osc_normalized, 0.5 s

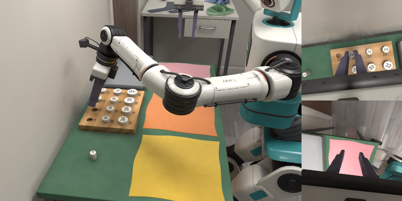R 414 -236 998, -1 9 -100, -98 -18 0, 50. L 638 278 916, 33 6 -94, 17 -98 -1, 19. Base. Camera 200 1015 1468, 25 -80 -55, -95 -30 0

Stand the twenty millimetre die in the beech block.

[0.000, 0.000, 0.000, 0.000, 0.000, 0.000, 0.22, 0.008, -0.018, -0.098, 0.000, 0.000, 0.000, 0.79, 0.000, 0.000, 0.000]
